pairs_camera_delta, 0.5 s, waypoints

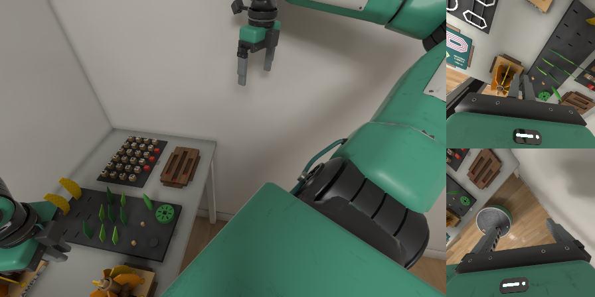R 91 -212 563, 0 70 71, 67 -52 52, 110. L -345 224 428, 1 70 71, -12 -70 70, 8. Base. Camera 655, 0 -70 -71

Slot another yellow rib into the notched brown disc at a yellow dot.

R: position x=+0 y=+0 z=+0 | L: position x=-79 y=-54 z=+58 rotation rx=+0.6 ry=+37.9 rz=+39.3 grip=+5 | base forward=+0 left=+0 turn_left=+0.0
